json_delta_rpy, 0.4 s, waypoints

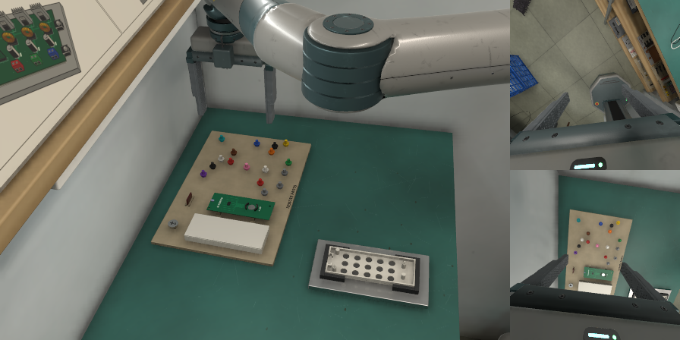R 293 -817 172, -1 0 -100, -43 90 1, 128. L 414 155 324, 0 0 -100, 0 -100 0, 128. Base. Camera 921 -188 785, -55 -52 -65, -65 76 -5

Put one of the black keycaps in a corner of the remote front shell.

{"right": {"position": {"x": -4.5, "y": -6.7, "z": 0.0}, "rotation": {"roll": -0.3, "pitch": -0.1, "yaw": 0.3}}, "left": {"position": {"x": -0.2, "y": -0.3, "z": 0.1}, "rotation": {"roll": 0.0, "pitch": -0.1, "yaw": 0.0}}}
